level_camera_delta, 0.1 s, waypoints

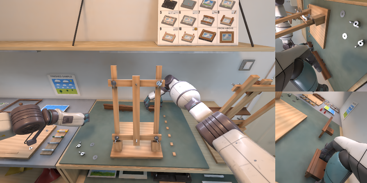R 130 563 717, 1 100 0, -100 1 9, 78, tips 21 9 153, 33 107 155, 9 107 154. L -329 445 479, -19 52 83, -97 -22 -9, 25, tips 21 -26 153, 22 -90 154, 9 -55 93. Base. Head 0 30. Camera 1444, 0 50 87, 100 0 0

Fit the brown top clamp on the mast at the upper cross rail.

R500503500500500500496t500504500i500497500m500496500 L501499500500500501499t500500500i500500500m500500500 B500500500 E498502
